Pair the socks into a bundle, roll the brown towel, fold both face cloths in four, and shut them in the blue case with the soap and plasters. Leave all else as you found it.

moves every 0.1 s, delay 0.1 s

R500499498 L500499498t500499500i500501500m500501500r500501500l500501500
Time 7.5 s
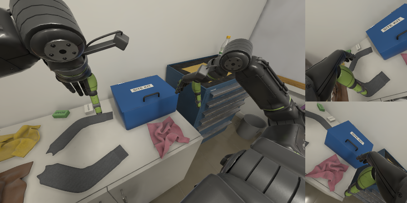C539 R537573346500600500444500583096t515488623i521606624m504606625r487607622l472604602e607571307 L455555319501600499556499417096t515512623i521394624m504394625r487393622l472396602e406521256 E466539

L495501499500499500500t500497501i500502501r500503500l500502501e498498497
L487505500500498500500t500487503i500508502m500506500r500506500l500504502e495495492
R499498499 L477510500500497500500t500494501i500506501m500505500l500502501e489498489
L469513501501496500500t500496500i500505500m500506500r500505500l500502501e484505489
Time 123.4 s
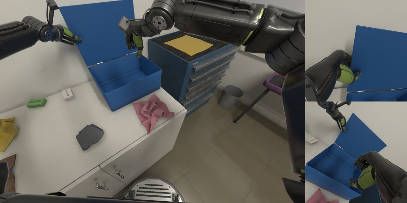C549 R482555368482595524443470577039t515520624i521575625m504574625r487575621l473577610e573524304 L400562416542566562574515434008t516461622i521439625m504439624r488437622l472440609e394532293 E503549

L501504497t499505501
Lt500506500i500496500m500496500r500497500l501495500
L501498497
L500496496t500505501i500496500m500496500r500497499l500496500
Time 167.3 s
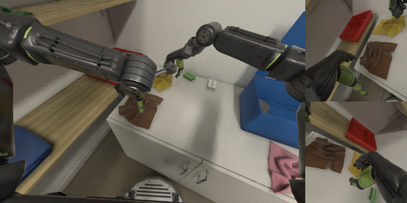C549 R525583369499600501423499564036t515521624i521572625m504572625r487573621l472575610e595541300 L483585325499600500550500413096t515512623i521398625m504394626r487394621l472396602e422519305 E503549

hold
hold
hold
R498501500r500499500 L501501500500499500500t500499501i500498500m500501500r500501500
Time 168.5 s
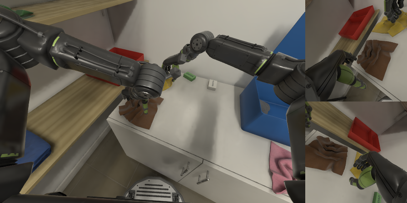C549 R521591371499600500421500561033t515523624i521571625m504571625r488572621l472574610e593546302 L487593326500600500557500418080t515498627i521405627m504401626r487403621l472401605e429523309 E503549

R494515502500499500500 L506514502500496500500t500496499i500503500m500505500r500506500l500505502
R494516502500498500500 L505516501500496500500t500493499i500504500m500505500l500503501
R493517501t500501500 L504516501500496500500t500493500i500504500m500505500r500506500l500504501
R493517501t500500501m500499500 L504516501500497499500t500497500i500503500m500505500l500504501
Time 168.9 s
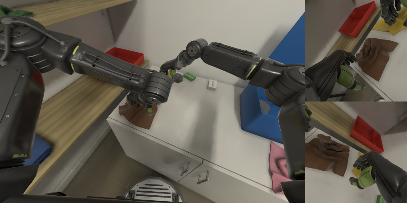C549 R519598372500600500419500559033t515523624i521571625m504571625r488572621l472574610e590550303 L490600328500600500562500422075t515498625i521408626m504407625r487409621l473408608e435528312 E503549

R494517501501499499500t500501500m500500501r500499500l500499500e493506503 L503516502501497499500t500496500i500504500m500505500r500506500l500506501e509508503
R495517501t500499500m500499500e492505503 L503517501501497500500t500497500m500505500
R494517501500499500500t500500499 L503517501500497500500t500492500i500509500m500505500r500505500l500506500
R495519501 L502519501500497500500t500497500i500504500m500505500r500504500
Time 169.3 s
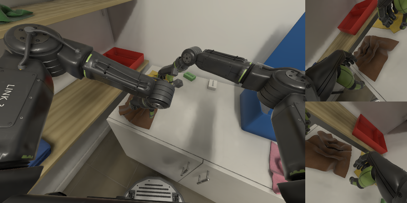C549 R516606373500600500419500558032t515524625i521571625m504571626r488571621l472573610e587552304 L492607328500600500566500425065t515493625i521412626m504414626r487416621l473414609e439531313 E503549

R494519502500499500500t500502500 L502519501500497500500t500492500i501508500m500505500r500505500l500505500
R494520502t500500501i500499500 L502520501500497500500t500497500i501504500m500505500r500505500
R495521501 L502521500500497500500t500492500i500505500m500505500r500505500l500505500
R495522501501499500500 L502522500500497500500t500497500i500505500m500505500r500505500l500504500
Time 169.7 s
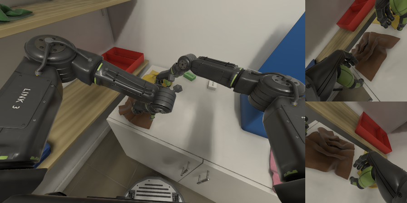C549 R514615374500600500418500557031t515524624i521570625m504570625r488571621l472573610e584557306 L493616329500600500569500428050t515486625i521421626m504420626r488422621l473420609e442537315 E503549

R495522501m500499500r500499500l500499500 L501521500500497499500t500496500i500506500m500506500r500505500l500505500
R495521500t500501499 L501520500501497499500t500496500i500506500m500505500r500504500l500504500e506512502
R496518500500500500500 L501518500t500495500i500505500m500506500r500504500l500504500
R496513500 L500513500500499500500t500495500
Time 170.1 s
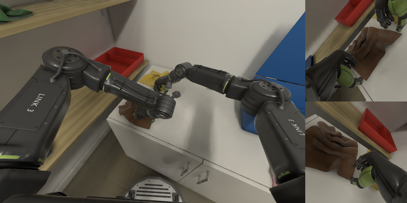C549 R512625375500600500418500557031t515524625i521570625m504570625r488570621l472572610e581564306 L494626330500600500572500431039t515481625i521427626m504427626r488428621l473426609e445544316 E503549

R498509500 L499509499500499500500t500494498i500504499m500502499
R499503500 L499504499t500498500i500501500m500501500
hold
Li500499500
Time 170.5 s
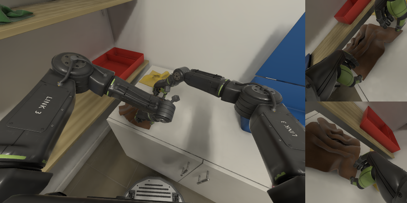C549 R511630376500600500417500556030t515525624i521570625m504569625r488570621l472572610e579567306 L494631330500600500573500432028t515474624i521432625m504431625r488430621l473428609e446548316 E503549

hold
hold
hold
L499499500
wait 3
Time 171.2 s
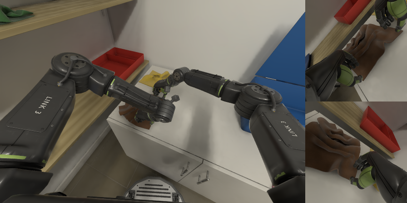C549 R511630376500600500417500556030t515525624i521570625m504569625r488570621l472572610e579567306 L494631330500600500573500432030t515476625i521431625m504431626r488430621l473428609e446548316 E503549

R499501499 L499502499
R499503500 L499505499
R500506500 L499508499
R500508500 L500509499
R500509501 L500509499
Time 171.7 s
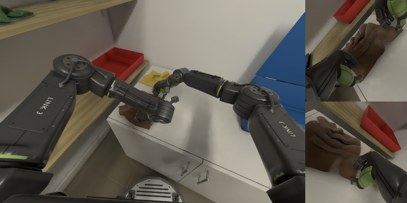C549 R511632376500600500417500556030t515525624i521570625m504569625r488570621l472572610e578568306 L493633330500600500573500432030t515476625i521431625m504431626r488430621l473428609e446549316 E503549

R500508501 L499509499e500511501
R500506500e496504500 L499507500e497514500
R500503500e497501500 L499504500e496513499
R499500499 L500501499
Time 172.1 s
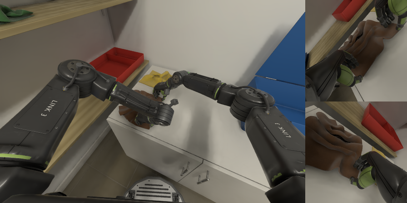C549 R512636377500600500418500557030t515525624i521570625m504569625r488570621l472572610e576570306 L493637330500600500573500432030t515476625i521431625m504431626r488430621l473428609e446553316 E503549

hold
R500499499
L499499499
hold
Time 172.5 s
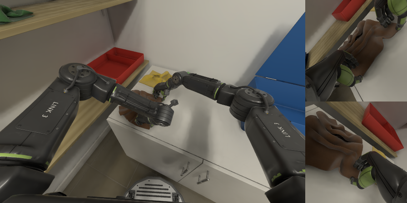C549 R512636377500600500417500556030t515525624i521570625m504569625r488570621l472572610e576570306 L493638330500600500573500432030t515476625i521431625m504431626r488430621l473428609e445555316 E503549

hold
R499500499 L500500499
R499501499 L500502499
R500502498 L500503499
R500502499 L499502499
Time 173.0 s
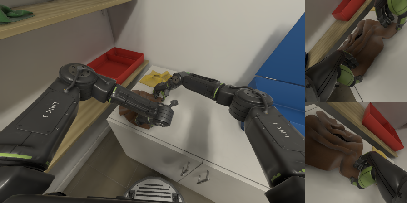C549 R511637377500600500417500556030t515525624i521570625m504569625r488570621l472572610e576570306 L493638330500600500573500432030t515476625i521431625m504431626r488430621l473428609e445556316 E503549

R500503499 L499502499
R499502499 L500502499
R500502498 L500502499
R500503498 L500502499
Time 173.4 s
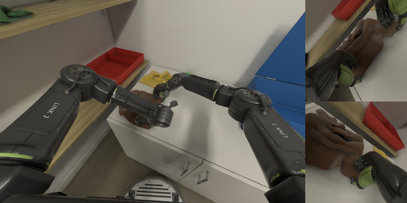C549 R511638377500600500418500557030t515525624i521569625m504569625r488570621l472572610e576571306 L493640330500600500573500432030t515476625i521431625m504431626r488430621l473428609e446556316 E503549

R500503498 L500503500
R500503498t500499500r500497500l500497500 L500503499t500498499r500504500l500504500
R500504498t501507499i500497500m500499500r500495500l500494500 Li500502500m500501500r500502500l500502500
Rt501515496i500493498m500497499 Lt500495499i500501500r500505500l500505500
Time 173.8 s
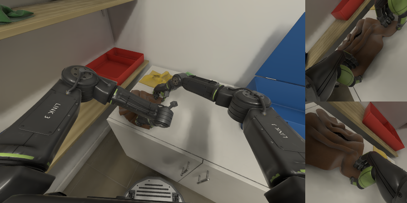C549 R511639377500600501418499557030t515524624i521569625m504569625r488569621l472571610e575572306 L493640331500600501573501432029t515475625i521431625m504431625r488431621l472429609e446557317 E503549

Rt502520494i500490497m500495498r500497500 Lt501492499i500503500m500502500
Rt501514496i500492498m500495499r500498500l500498500 L500502499t501488497i500505499m500503499
Rt500504500i500496500m500498501r500498500 Lt501491498
R501502498t499497502i500499501r500497500l500498500 Lt500497499r500502500l500502500
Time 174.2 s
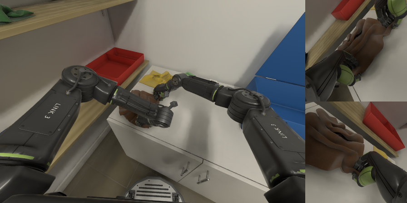C549 R511639377500600500418499557005t517542619i521561623m504564623r488564621l473566610e575572306 L493640331500600501573501432018t516467623i521434625m504433625r488436621l472434609e446557317 E503549

R501503498t499495502i500500501m500500501r500497500l500497500 Lt499503501i500499500m500500501
Rt499495502r500497500 Lt499502501i500500501m500500501
Rt499495502i500502501r500500501l500499500 L500502498t500500501i500501500m500501500
R502504498t499493502i500504501m500503501r500501500l500501500 Lt500496499i500502500m500502500r500501500l500501500
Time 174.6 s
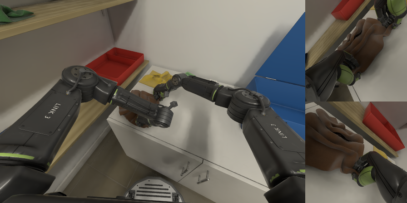C549 R511639377500600501418499557009t516538622i521560624m504563624r488561621l473563610e575572306 L493641331500600501573501432015t515465623i521436624m504435624r488438621l472436609e446557317 E503549

Rt500499501i500502501m500501501r500499500l500499500 Lt501490497i500506499m500504500
Rt501505499i500499500m500500501 Lt501489496i500507498r500502500l500502500
Rt502513496i500495499m500498500 Lt501486495i499508498m500505499
Rt502518493i500492498m500495499r500499500l500499500 L500502499t502486494i499509497m500505499r500502500l500502500
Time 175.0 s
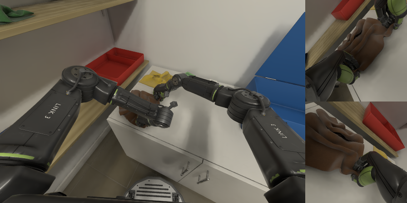C549 R511639377499600501417499556012t515535623i521561624m504563624r488560622l473562610e575572306 L493641331500600501573501432005t516458621i521439624m504438624r488439621l472437609e446557317 E503549

Rt502518493i500490497m500495499r500499500l500499500 Lt502485494i499510497m500505499
Rt502519491i499488496m500495498r500499500 Lt503482491i500513495m500505498r500502500l500502500
Rt503521489i499486495m500495498r500498500l500498500 Lt503479490i500515495m500506498
R501503498t503522489i499485495m500495499 L500503498t503479489
